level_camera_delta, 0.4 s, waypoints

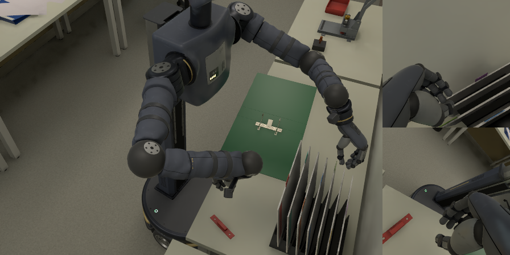R 116 1042 689, 22 98 4, -81 16 56, 17, tips 15 31 125, 21 63 126, 4 63 125, -12 63 122, -27 65 109. L 487 931 713, -17 95 -24, -87 -3 50, 4, tips 16 -42 122, 21 -63 124, 4 -58 124, -12 -61 122, -28 -63 109. Base. Camera 1990, 0 73 68, 100 0 0

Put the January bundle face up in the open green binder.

R500500501501500501499t500500500i500500500m500500500r500500500l500500500 L494540453498499505508t500509503i500503502m500498501r500500500l500500500 B500500500
